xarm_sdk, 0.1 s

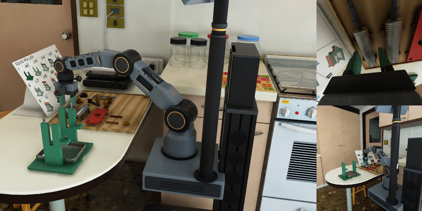R 624 -147 831, -1 0 -100, -100 5 1, 44. Base. Camera -53 1248 1436, 15 -91 -38, -98 -18 2
arm.set_servo_cartesian([624.2, -147.4, 830.7, 179.4, 0.2, -92.8])
arm.set_gripper_position(402)
base.move(0.0, 0.0, 0.0)

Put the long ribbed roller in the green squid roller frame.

arm.set_servo_cartesian([632.2, -154.8, 829.6, 179.7, -0.1, -88.8])
base.move(-0.1, 0.0, 0.0)
